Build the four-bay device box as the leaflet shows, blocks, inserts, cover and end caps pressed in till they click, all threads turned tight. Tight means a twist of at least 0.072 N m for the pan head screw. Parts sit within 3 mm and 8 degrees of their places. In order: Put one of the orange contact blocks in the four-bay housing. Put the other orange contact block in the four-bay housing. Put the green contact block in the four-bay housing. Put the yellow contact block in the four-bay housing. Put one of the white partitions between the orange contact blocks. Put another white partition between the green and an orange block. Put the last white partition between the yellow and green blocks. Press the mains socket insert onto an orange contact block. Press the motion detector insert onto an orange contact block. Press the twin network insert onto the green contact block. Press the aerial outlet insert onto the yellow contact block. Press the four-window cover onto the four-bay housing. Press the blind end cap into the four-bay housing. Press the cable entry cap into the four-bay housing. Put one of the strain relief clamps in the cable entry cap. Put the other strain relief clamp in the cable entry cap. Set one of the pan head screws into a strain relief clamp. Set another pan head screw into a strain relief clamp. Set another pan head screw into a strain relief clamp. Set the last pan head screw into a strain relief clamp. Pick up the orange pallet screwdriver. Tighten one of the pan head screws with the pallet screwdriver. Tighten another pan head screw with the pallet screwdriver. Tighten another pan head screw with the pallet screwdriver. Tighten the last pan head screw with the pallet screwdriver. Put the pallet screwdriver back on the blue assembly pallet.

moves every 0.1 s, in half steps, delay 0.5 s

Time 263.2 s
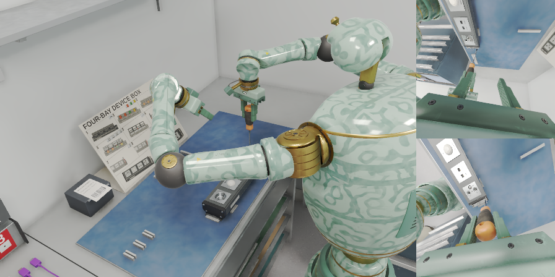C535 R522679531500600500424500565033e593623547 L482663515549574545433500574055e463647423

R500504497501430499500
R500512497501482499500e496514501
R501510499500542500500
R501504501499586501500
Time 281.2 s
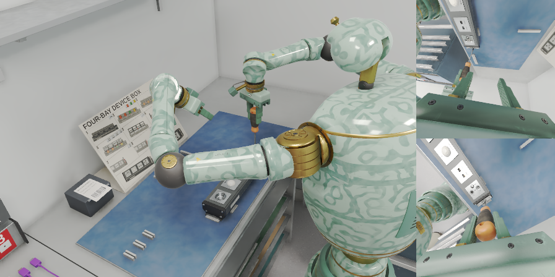C535 R527680529500600500450500587033e596624550 L482663515549574545433500574055e463647423

R504500499497616500500
R503500497497616500500
R503500497497616500500
R503500497497616500500
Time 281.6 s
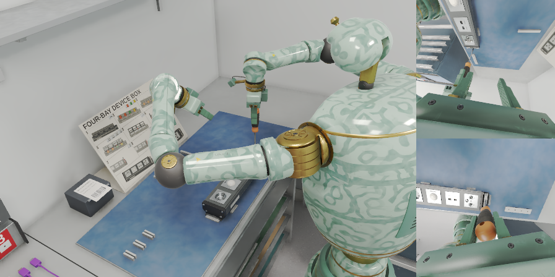C535 R527680529500600500531500595033e596627551 L482663515549574545433500574055e463647423

R501502496497616500500
R501500496497614500500e494530500
R501500496497614500500
R503502497496614501500
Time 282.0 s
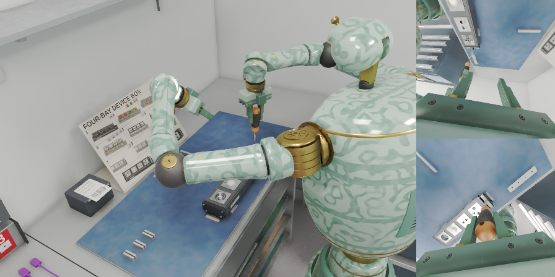C535 R527680529500600501591500540033e596631551 L482663515549574545433500574055e463647423

R503502497496610501500
R500500497497568500500
R500500497497526500500
hold
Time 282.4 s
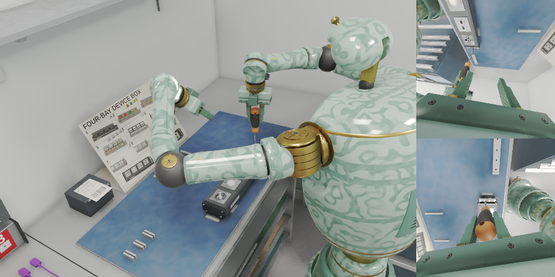C535 R528680529500600501591500459033e595635551 L482663515549574545433500574055e463647423

hold
R503494497
R499488496499492499500
R499488496499454499500
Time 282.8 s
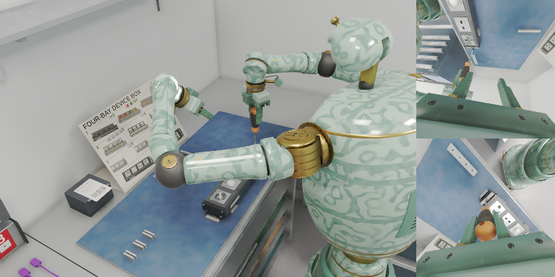C535 R528680529500600501543501410033e595640551 L482663515549574545433500574055e463647423

R501494499500412500500
R503498503500390500500
R501498504500386500500
R500498503500384500500
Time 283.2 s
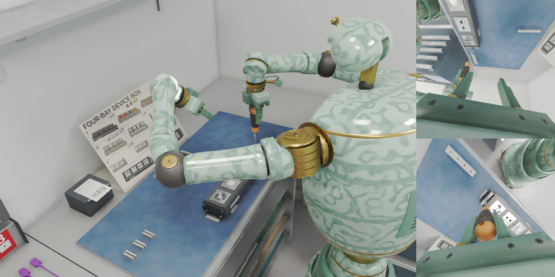C535 R528680529500600501541501409033e595640551 L482663515549574545433500574055e463647423

R500498500500384500500e501484499
R500498500500384500500
R500498500500386500500
R499498501500386500500
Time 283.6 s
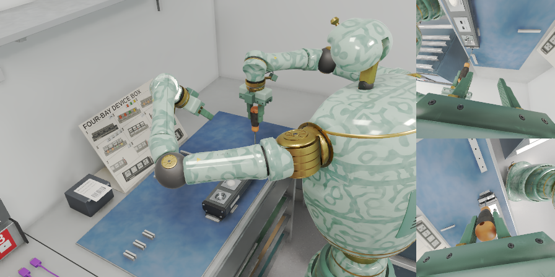C535 R528678528500600500575500434033e595635551 L482663515549574545433500574055e463647423

R499498499500386500500
R499498499500384500500
R500498500500384500500
R500498500500384500500
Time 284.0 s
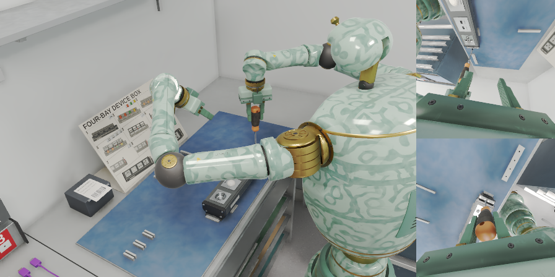C535 R527678529500600500598500522033e596631551 L482663515549574545433500574055e463647423

R500498497500384500500e500490497
R500498497500384500500
R501498499500384500500
R501498499500384500500
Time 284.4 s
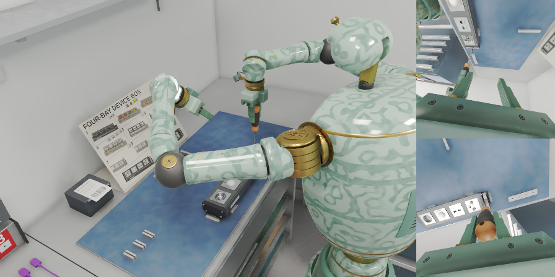C535 R527679529501600500550500587033e596626550 L482663515549574545433500574055e463647423

R501498499500384500500
R501498499500384500500
R501498499500386500500
R500498497501384499500
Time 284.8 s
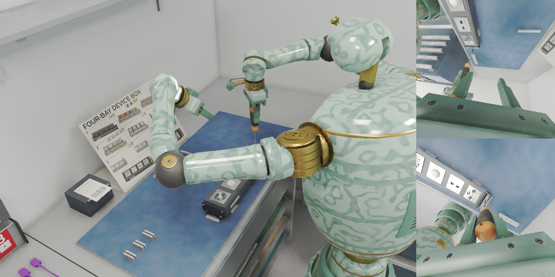C535 R527679529500600500468500595033e596624550 L482663515549574545433500574055e463647423

R501498496501384499500
R504498499500386500500e499494499
R504498499500394500500
R501504499500432500500
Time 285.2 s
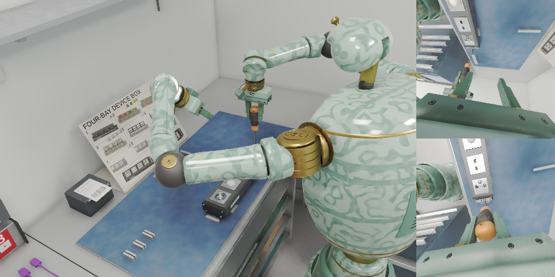C535 R527679529500600500408500540033e596621549 L482663515549574545433500574055e463647423

R500512500500482500500
R500510500500542500500
R500506500500588500500
R497504500500612500500
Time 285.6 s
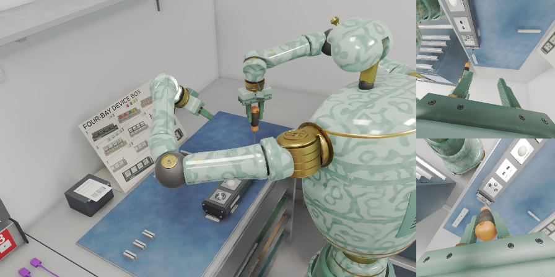C535 R527679528500600500409500458033e596618548 L482663515549574545433500574055e463647423

R499500501499618501500e501518507
R501500499500616503500
R503500500500616503500
R501500501499616501500
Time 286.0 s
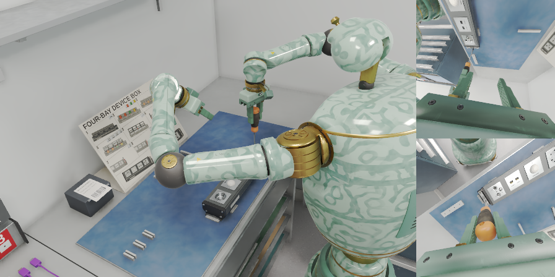C535 R527680528500600500418500443033e596619548 L482663515549574545433500574055e463647423

R501500501499616501500
R500500500500616500500
R501500499500614500500
R501500499500616500500e499520504
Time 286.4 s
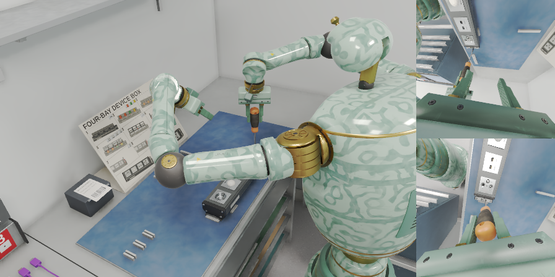C535 R527680528500600500402500521033e596621549 L482663515549574545433500574055e463647423

R504500499499616501500
R501500501497616500500
R503500500497614500500
R501500499499616499500
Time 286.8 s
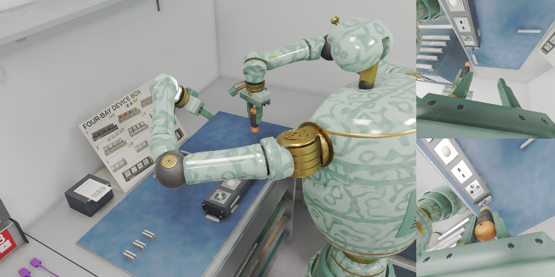C535 R527680529500600500450500587033e596624550 L482663515549574545433500574055e463647423

R503500494500616500500
R504500496499616501500
R503500497497614500500e501528504
R504500499496614501500
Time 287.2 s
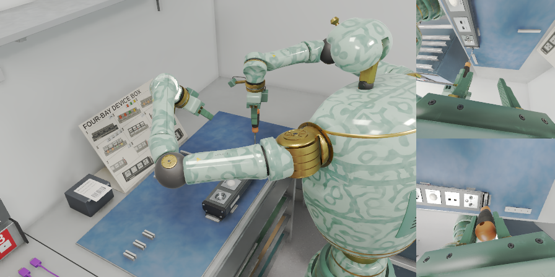C535 R527680529500600500531500595033e596627551 L482663515549574545433500574055e463647423

R501500496497616500500
R501500496497616500500
R501500496497616500500
R501500493499616501500
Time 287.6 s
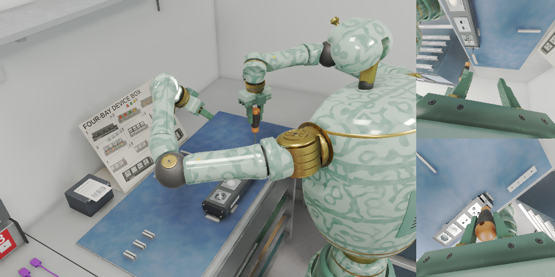C535 R527680529500600501587499549033e596630551 L482663515549574545433500574055e463647423

R501500493499606501500
R501500499496568501500
R501500499496528501500
hold
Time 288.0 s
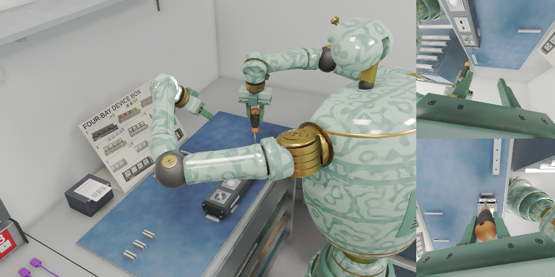C535 R527680529500600501591500459033e595635551 L482663515549574545433500574055e463647423

hold
R501494496
R500488497497490500500
R501488499497452500500e501492501
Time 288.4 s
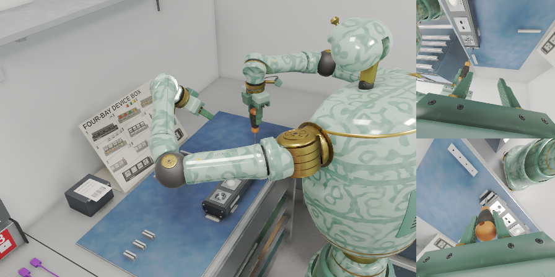C535 R528680529500600502543501410033e594639551 L482663515549574545433500574055e463647423

R503494503497412500500
R503498503500390500500
R500498503500386500500
R497498500501384499500
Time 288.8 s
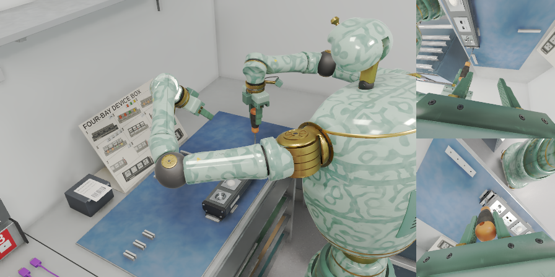C535 R528680528500600502541501409033e595639551 L482664515549574545433500574055e463647423

R499498501500384500500
R499498501500386500500
R500498500500384500500
R500496500500384500500e500486497
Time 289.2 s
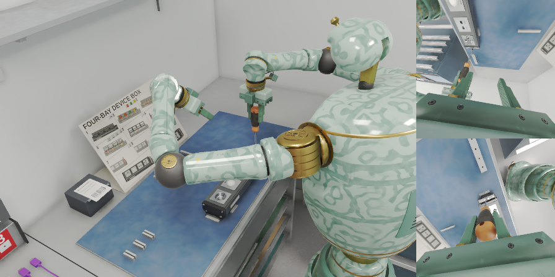C535 R528679529500600500582500442033e595636552 L482663515549574545433500574055e463647423

R499498499500386500500
R499498499500386500500
R499498499500384500500
R500498500500384500500
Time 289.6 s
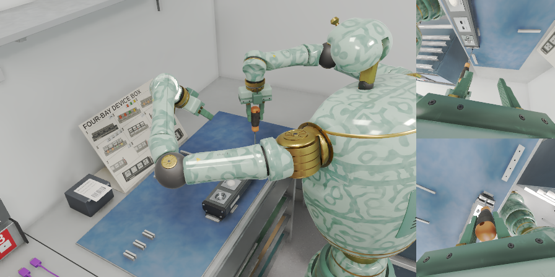C535 R527679529501600500598500522033e596630551 L482663515549574545433500574055e463647423

R500498500500384500500
R501498499500386500500
R501498499500386500500
R501498496500386500500
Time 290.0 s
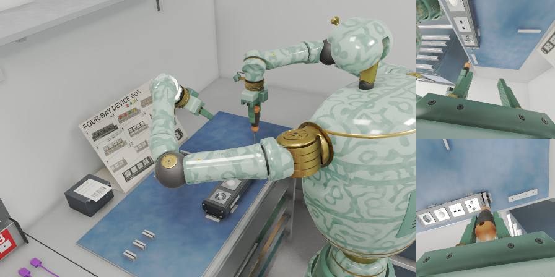C535 R527679529501600500558500581033e596627550 L482663515549574545433500574055e463647423

R501498499500384500500e501492499
R501498499500384500500
R501498499500386500500
R503498500500386500500
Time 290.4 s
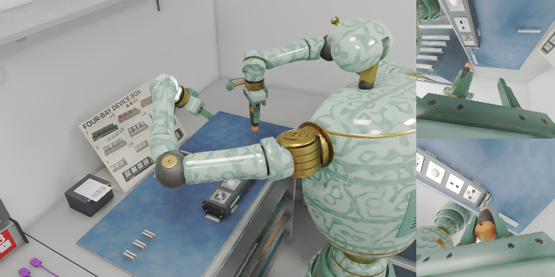C535 R527679529500600500478500597033e596623549 L482663515549574545433500574055e463647423

R503498497501386499500
R500498497501384499500
R501500496501392499500
R503504500500430500500
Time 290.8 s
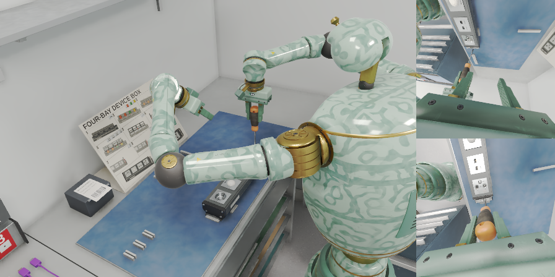C535 R527679528500600500408500539033e596621549 L482664515549574545433500574055e463647423

R503510500500480500500
R501510499500542500500
R499504499500590500500e497514503
R499502501499614501500
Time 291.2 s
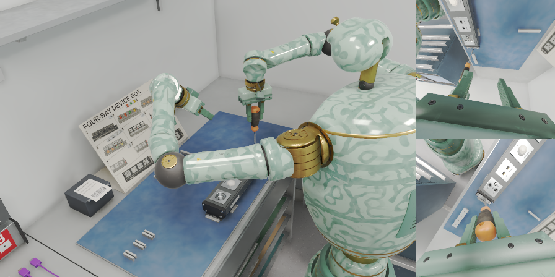C535 R527679528500600500409500459033e596618548 L482663515549574545433500574055e463647423

R499500501499616501500
R499500501499616501500
R500500503499614501500
R501500501499614501500e503520509
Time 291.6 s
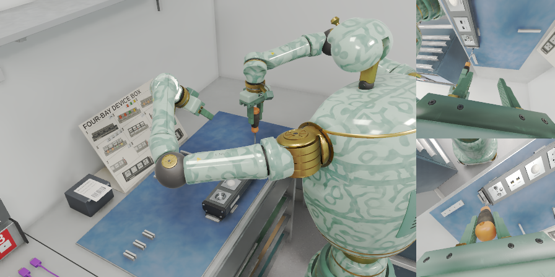C535 R527680528500600501418501442033e596618548 L483663515549574545433500574055e463647423

R501500499501616501500
R500500500500616500500
R501500499500616500500
R504500501499614501500
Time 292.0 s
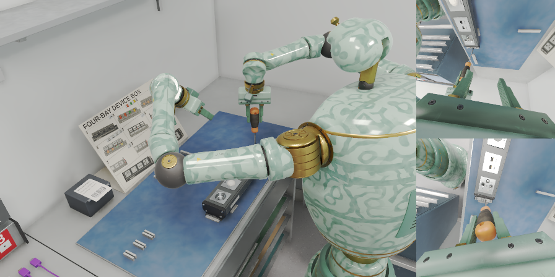C535 R527680528501600500402501521033e596621549 L482663515549574545433500574055e463647423

R506500500499614501500
R503500497500614500500
R501500499499616499500
R501500499499616499500e496522501
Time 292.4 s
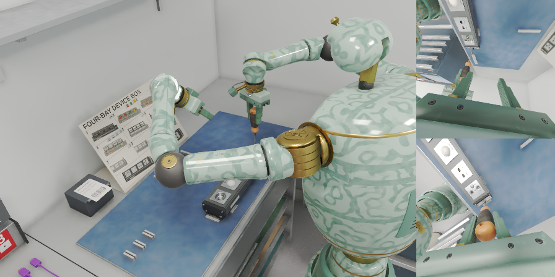C535 R527680529500600500451500587033e596624550 L482663515549574545433500574055e463647423

R504500499497616500500
R506500497499616501500
R504500496499614501500
R503500497497616500500
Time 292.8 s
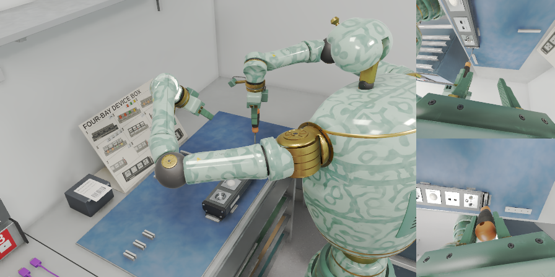C535 R527680529499600500531500595033e596627551 L482663515549574545433500574055e463647423

R501500496497616500500
R501500496497614500500e493530499
R501500496497616500500
R499500496497616500500
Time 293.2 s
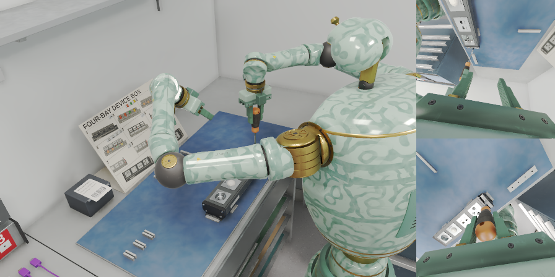C535 R528680529499600501591500541033e596631551 L482663515549574545433500574055e463647423

R499500496497608500500
R501500493499568501500
R504500496497526503500
R504500499
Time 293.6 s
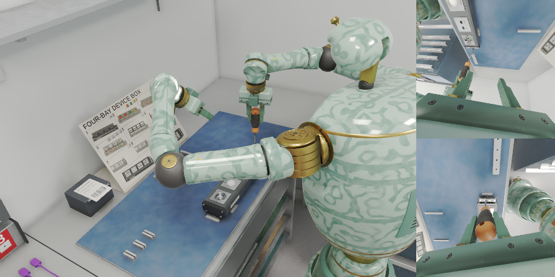C535 R528680529500600501595501469033e595635552 L482663515549574545433500574055e463647423

hold
hold
R500494497
R501488499497492500500
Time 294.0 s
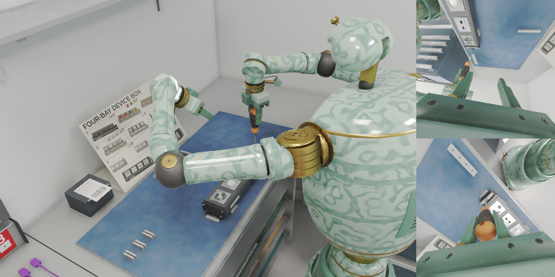C535 R527680528501600502543501410033e594639551 L482663515549574545433500574055e463647423

R501488499497454500500
R499494501499412499500
R500498500501390499500
R499498501500384500500
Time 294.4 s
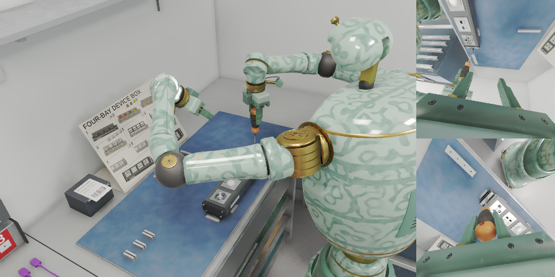C535 R528680529500600501541501409033e595640551 L482663515549574545433500574055e463647423

R501498501500384500500
R500498503500386500500e503484500
R501498501501384501500
R500498500500386500500
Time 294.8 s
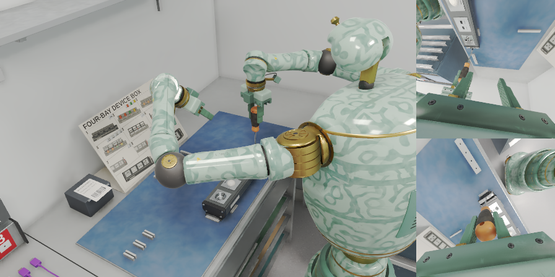C535 R528679529500600499568500426033e595637551 L482663515549574545433500574055e463647423

R500498500500384500500
R499498499500384500500
R497498500500386500500
R500498500500386500500
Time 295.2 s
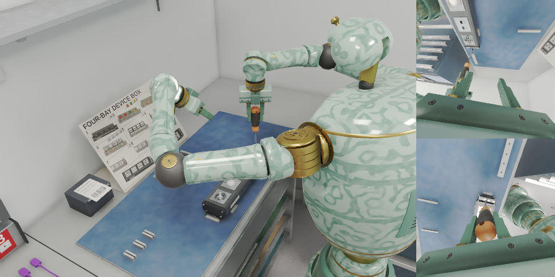C535 R528679529500600500600500501033e596632551 L482663515549574545433500574055e463647423

R499496499500386500500
R500498497500384500500e499488496
R500498497500384500500
R501498499500384500500
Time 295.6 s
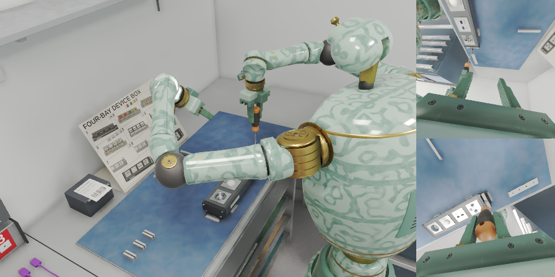C535 R527679529500600500566500575033e596628551 L482663515549574545433500574055e463647423

R501498499500384500500
R501498499500384500500
R501498499500384500500
R501498499500384500500
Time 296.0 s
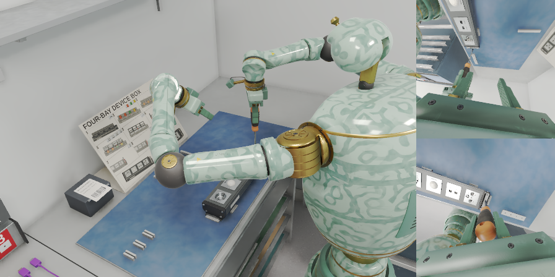C535 R527679529500600500489500599033e596624550 L482663515549574545433500574055e463647423

R501498499500384500500e501494499
R501498499500386500500
R501498496501384499500
R500500497501394499500
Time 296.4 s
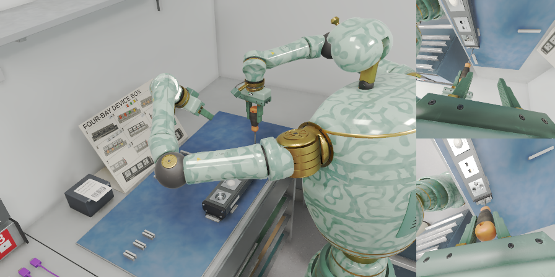C535 R527679529500600500419500558033e596621549 L482663515549574545433500574055e463647423

R503506500500430500500
R501510501500480500500
R500508500500542500500
R500504497501588501500
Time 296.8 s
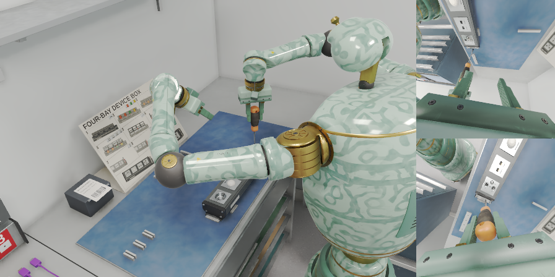C535 R527679528500600499402500478033e596619549 L482663515549574545433500574055e463647423

R501502499500612503500e504518510
R499500501499614501500
R499500501499616501500
R501500501499614501500
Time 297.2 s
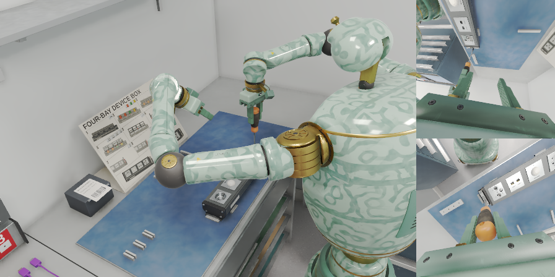C535 R527680528501600500425500434033e596619548 L482663515549574545433500574055e463647423

R503500500500614503500
R500500500500614500500
R500500500500614500500
R501500499500614500500
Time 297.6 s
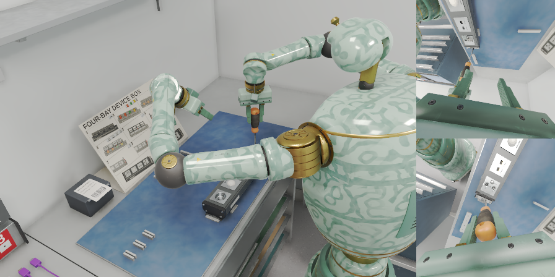C535 R527680528500600500400500499033e596621549 L482664515549574545433500574055e463647423

R504500501499614501500e501520507
R503500500499614501500
R503500497500614500500
R501500499499614499500
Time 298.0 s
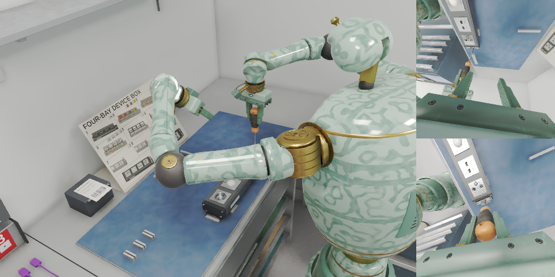C535 R527680529500600500432500573033e596623550 L482663515549574545433500574055e463647423

R503500500497614500500
R503500500497614500500
R506500497499614501500e500526506
R503500494500614500500
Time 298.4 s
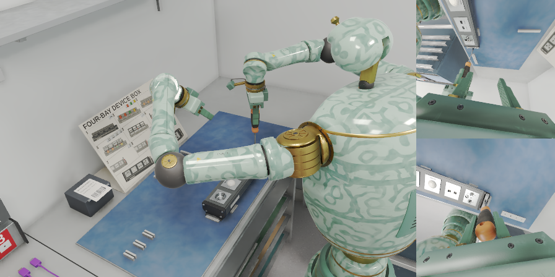C535 R527680529500600500508500600033e596626551 L482663515549574545433500574055e463646423

R503500497497616500500
R501500496497610500500
R501500496497570500500
R503500497497528500500
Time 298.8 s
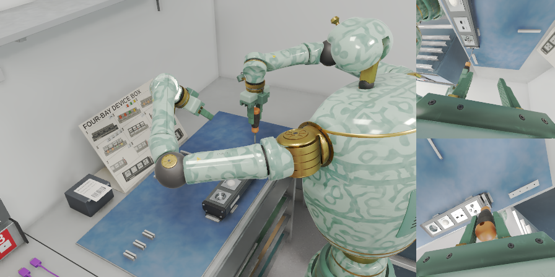C535 R527680529500600500579500562033e596629551 L482663515549574545433500574055e463647423

R501500499
hold
R503500497497500500500
R501500499497488500500
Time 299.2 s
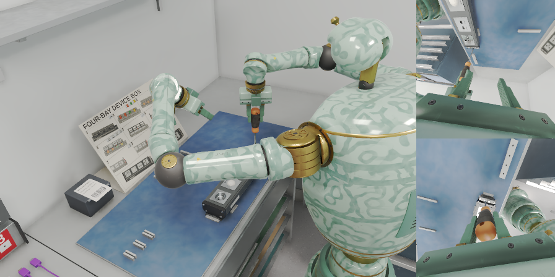C535 R528680529500600501599500486033e596634551 L482663515549574545433500574055e463647423

R500498497499474499500
R500486497499478499500
R501474496499488499500
R514472492497482500500
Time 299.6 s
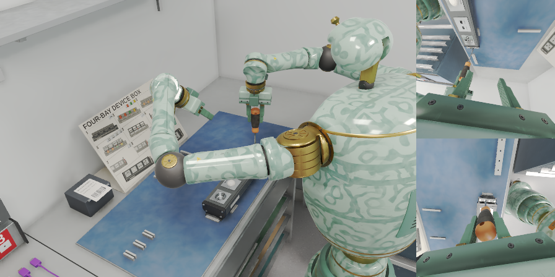C535 R528680529500600501597500476033e596634551 L482663515549574545433500574055e463647423

R524482485500466500500
R518492490500438500500
R507496496500412500500
R500498500500400500500
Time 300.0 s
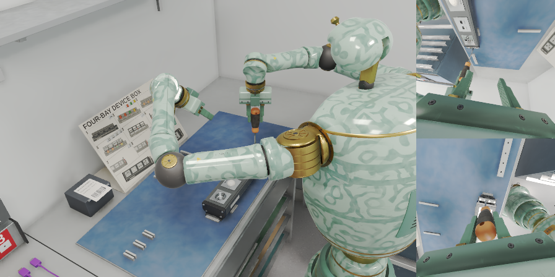C535 R528680529500600501599500488033e596633551 L482664515549574545433500574055e463647423

R499498501500398500500e501490499
R500498500500398500500
R499500499500398500500
R500498497501398501500
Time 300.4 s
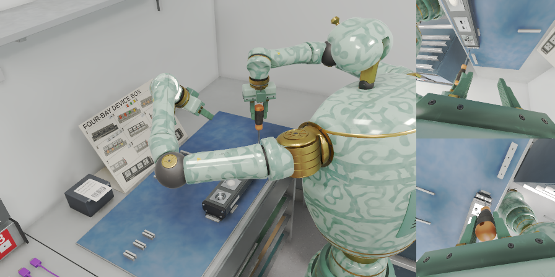C535 R531676527500600500599500514033e598629552 L483663515549574545433500574055e463647423

R499498499500398500500
R501498499500398500500
R500498500500398500500
R500498500500396500500
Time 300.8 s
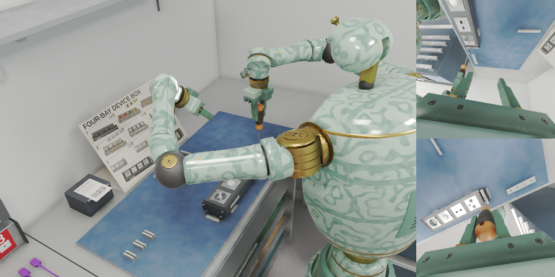C535 R531676527500600500571500570033e598626552 L482663515549574545433500574055e463647423

R500496497500398500500
R500498497500398500500
R501498499500404500500
R501498499500438500500
